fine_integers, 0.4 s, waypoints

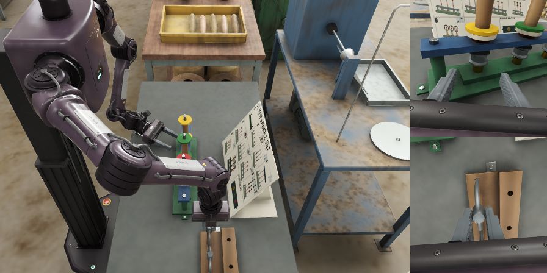R 470 -325 130, -1 1 -100, 100 0 -1, 20. L 325 131 56, 89 -40 -24, -41 -91 0, 66. Base. Camera 424 -877 1124, 3 70 -72, 100 -3 2
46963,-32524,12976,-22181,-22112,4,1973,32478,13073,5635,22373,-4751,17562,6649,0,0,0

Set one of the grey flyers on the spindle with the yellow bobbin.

47033,-32166,18875,-22250,-22145,-30,21,34269,12322,5749,22371,-4757,17570,5755,-31,54,2
